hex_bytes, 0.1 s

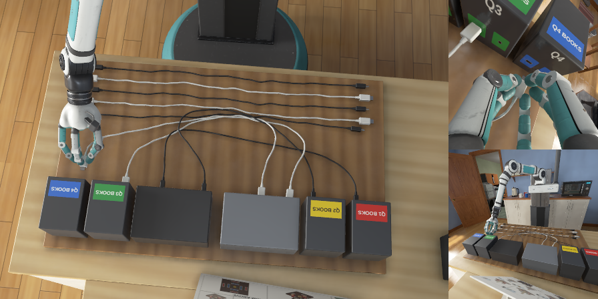R -361 1330 420, -5 65 -76, -93 25 28, 21, tips 0 -18 146, 16 -5 146, 10 14 146, -10 18 148, -18 -9 147. Base. Camera 1412, 0 95 31, 100 0 0

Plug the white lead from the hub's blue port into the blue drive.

804804852800800800F5E80080080080080080080080080080080080080280E7FE800800800
